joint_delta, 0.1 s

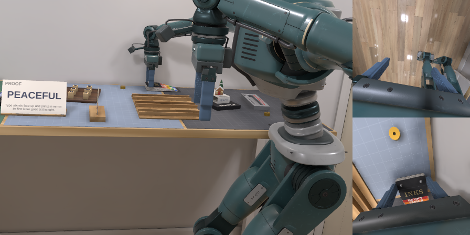R joints 77 77 -96 50 -80 75 -37, 378 -683 851, -1 0 -100, 14 -99 0, 75. L joints 59 96 -38 133 -73 103 -140, 276 366 1044, 0 0 -100, 0 -100 0, 110. Torso joints 382. Base. Camera 379 1194 1264, -6 -96 -29, -100 4 8

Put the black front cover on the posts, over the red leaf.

R496497499498502496501492 L500499500500500501501500 B500500500
